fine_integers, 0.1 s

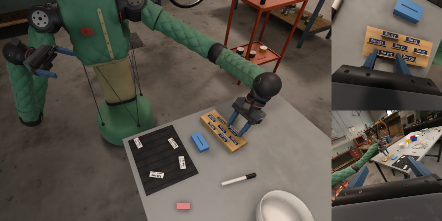R 576 -100 274, 54 84 -7, 83 -55 -12, 110. L 885 485 35, 12 -43 -89, -96 -27 0, 49. Camera 1269 131 691, -64 13 -75, 26 96 -5
57607,-9968,27417,-17076,-8044,-14895,11000,88547,48475,3524,22423,-16985,5269,4909

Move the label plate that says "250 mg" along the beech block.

57614,-9948,27410,-17064,-8040,-14904,11000,88560,48468,3492,22422,-16967,5255,6109
